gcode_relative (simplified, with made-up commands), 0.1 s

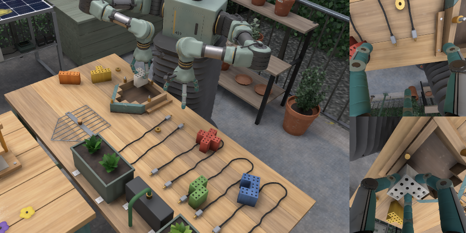R 347 -109 112, -1 0 -100, 99 -17 -1, 37, tips 0 -26 146, 21 13 146, -24 15 146. L 441 144 150, 0 0 -100, 0 -100 0, 142, tips 0 82 147, 71 -41 147, -71 -41 147. Base. Camera 1530 559 1053, -69 -28 -67, -44 90 8

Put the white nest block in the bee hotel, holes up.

T1 G91 G1 X-0.5 Y-0.4 Z-8.7 A0.0 B0.0 C0.0 S22.0
